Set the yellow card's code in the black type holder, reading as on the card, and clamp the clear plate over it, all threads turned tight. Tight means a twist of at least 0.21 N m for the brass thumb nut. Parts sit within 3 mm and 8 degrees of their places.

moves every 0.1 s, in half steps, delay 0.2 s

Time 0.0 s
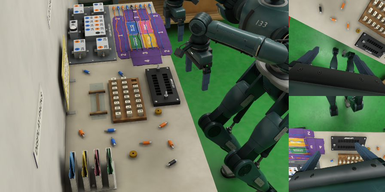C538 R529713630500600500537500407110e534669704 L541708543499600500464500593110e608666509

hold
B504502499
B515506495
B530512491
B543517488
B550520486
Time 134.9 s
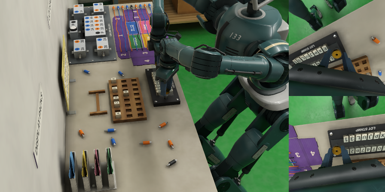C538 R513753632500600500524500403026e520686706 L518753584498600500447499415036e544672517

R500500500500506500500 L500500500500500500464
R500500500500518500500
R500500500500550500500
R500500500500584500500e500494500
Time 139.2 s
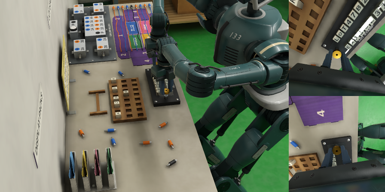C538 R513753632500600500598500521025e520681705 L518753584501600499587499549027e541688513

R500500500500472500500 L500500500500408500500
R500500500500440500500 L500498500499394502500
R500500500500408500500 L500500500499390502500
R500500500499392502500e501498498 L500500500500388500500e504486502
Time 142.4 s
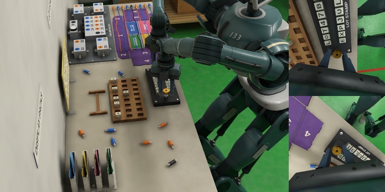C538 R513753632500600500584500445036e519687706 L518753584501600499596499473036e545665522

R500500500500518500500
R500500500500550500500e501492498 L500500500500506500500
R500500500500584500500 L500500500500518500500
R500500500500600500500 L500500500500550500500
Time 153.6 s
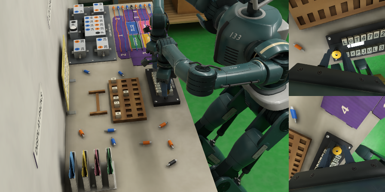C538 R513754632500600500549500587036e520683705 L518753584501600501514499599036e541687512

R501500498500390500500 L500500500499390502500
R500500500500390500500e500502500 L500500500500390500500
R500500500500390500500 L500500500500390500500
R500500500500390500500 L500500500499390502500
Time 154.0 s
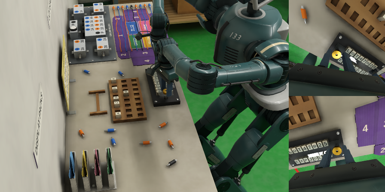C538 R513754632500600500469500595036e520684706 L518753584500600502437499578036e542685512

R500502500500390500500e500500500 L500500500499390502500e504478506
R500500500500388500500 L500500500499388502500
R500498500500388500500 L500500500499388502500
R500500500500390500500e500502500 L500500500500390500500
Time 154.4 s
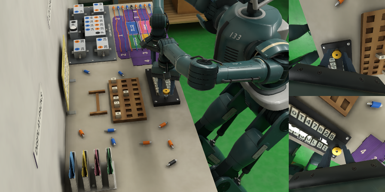C538 R513754632500600500409500541036e520684706 L518753584499600501400498505036e542681513

R500500500500390500500 L500500500500390500500
R500500500502390501500 L498498499499390502500
R500500500500390500500e499502502 L500498500499390502500
R500500500500390500500 L501500498500390500500
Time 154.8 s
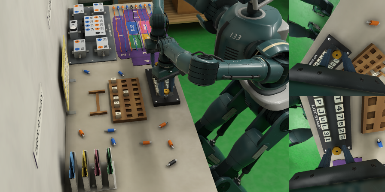C538 R513754632500600500408500460036e520685706 L518753584498600500428499430036e543678515

R500500500500390500500 L501500498500390500500
R500500500500390500500e500502500 L500500500497390501500
R500500500500390500500 L500500500497388501500e503474517
R500500500500390500500 L500500500499388502500
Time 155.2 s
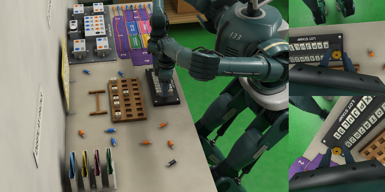C538 R513754632501600500467500405036e519686706 L518753584499600499503499400036e543674517

R500500500502388501500 L500500500499390502500
R500500500502388501500e499500502 L500500500500390500500
R500500500500390500500 L500500500500390500500
R500500500500398500500 L500498500499398502500
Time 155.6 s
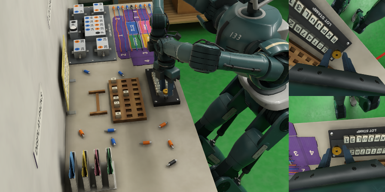C538 R513754632500600501548501412036e519686706 L518753584500600499576499435036e544669519

R500500500500436500500e501500503 L500498500499436502500
R500500500500476500500 L500500500500476500500
hold
hold
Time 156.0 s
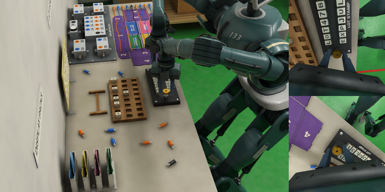C538 R513754632500600500584500446036e519686706 L518753584501600499598499479036e545666521

R500500500500508500464 L500500500500506500464
R500500500500520500500 L500500500500518500500
R500500500500552500500 L500500500500552500500
R500500500500584500500e500494500 L500500500501586498500
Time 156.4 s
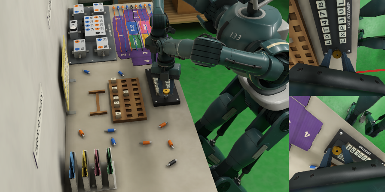C538 R513754632500600500577500436025e519686706 L518753584501600499595499469026e545666521

R500500500500600500500 L500500500501600498500
R500500500500602500500 L500500500501604498500
R500500500500604500500e502496501 L500500500501604498500e497516492
R500500500498604499500 L500500500501604498500
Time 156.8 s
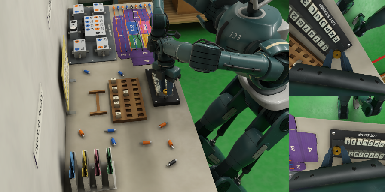C538 R513754632500600501524501403025e519686706 L518753584500600499557499418025e543671518

R500500500498604499500 L500502500501604498500
R500500500500604500500e500496500 L500502500501604498500
R501500498499604502500 L500502500501604498500
R501500498499604502500 L500502500501604498500
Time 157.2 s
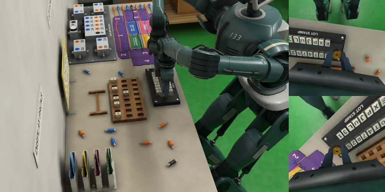C538 R513754632501600501449501414025e519685706 L518753584499600499482499402025e543675516

R501500498498602499500e502496501 L500502500501604498500
R501500498498602499500 L500502500501602498500
R501500498497604501500 L500502500501602498500e499512493
R499500497497604501500 L500502500501604498500
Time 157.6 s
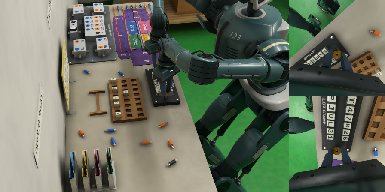C538 R513754632501600500401501484025e519685705 L518753584498600500413498450025e542679514

R499500497500604500500e500494500 L500502500501604498500
R499500497500604500500 L500502500502604496500
R499500497499604502500 L500502500502604496500
R498500499499604502500e502496501 L500502500501604498500e497512496
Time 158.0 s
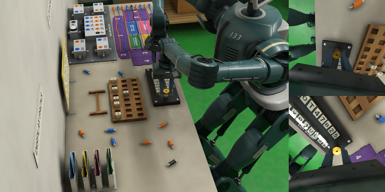C538 R513754632500600500413500550025e520684705 L518753584498600501401498516025e542682513

R498500499497604501500 L500502500501604498500
R498500499497602501500 L500502500501604498500
R498500499500604500500e499496497 L500502500501604498500
R498500499500604500500 L500502500501604498500
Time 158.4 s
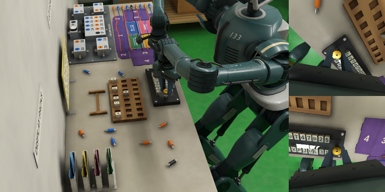C538 R513754632500600500473500596025e520684706 L518753584499600501441498581025e542685512

R498500499498604499500 L500502500499604497500e497508501
R498500499498604499500 L500502500499604497500
R498500499500604500500e499494497 L500502500501602498500
R498500499499604502500 L500502500501604498500
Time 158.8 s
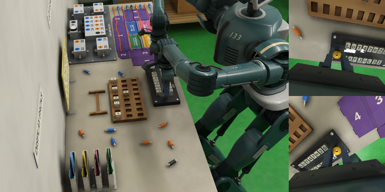C538 R513754632500600500557500582025e520683705 L518753584500600501524499597025e541687512

R498500499499604502500 L500502500500604496500
R498500499500596500500e501496503 L499502502500596496500e496502505
R498500499500560500500 L499502502501560498500
R500500500499522502500
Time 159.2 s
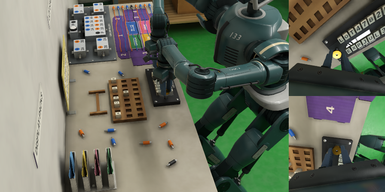C538 R513754632500600501597500525025e519682705 L518753584501600499582499558025e541689512

L499502502501504498500
hold
hold
L500500500500500500500
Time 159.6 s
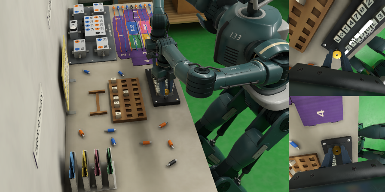C538 R513754632500600501598500520025e520682705 L518753584501600499584499553025e541689513

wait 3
R500500500500488500511 L499500502502486501511
R500500500500470500500 L499502502502470501500
R499500502499438502500 L501502503500438500500
R499500502499408502500 L500500500500406500500
